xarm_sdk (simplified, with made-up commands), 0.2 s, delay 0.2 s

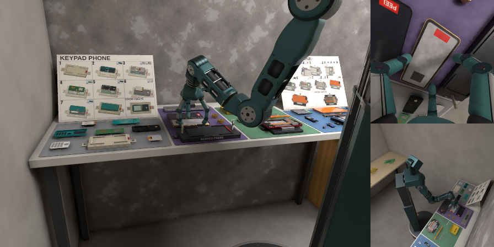R 469 -139 834, 0 1 -100, -63 78 1, 96, tips 0 -57 152, 49 28 153, -49 28 153. Base. Camera 58 758 1198, 41 -84 -36, -89 -45 3
arm.set_servo_cartesian([468.5, -139.3, 834.2, 179.7, 0.2, -141.3])
arm.set_gripper_position(553)
arm.move_thumb(0.0, -56.6, 152.0)
arm.move_index(48.5, 28.0, 152.8)
arm.move_middle(-48.8, 28.2, 152.5)
base.move(0.0, 0.0, 0.0)

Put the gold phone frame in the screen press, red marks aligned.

arm.set_servo_cartesian([468.2, -139.5, 828.6, 179.8, 0.2, -141.3])
arm.set_gripper_position(555)
arm.move_thumb(0.0, -57.4, 152.4)
arm.move_index(48.6, 28.6, 152.8)
arm.move_middle(-49.2, 28.2, 152.2)
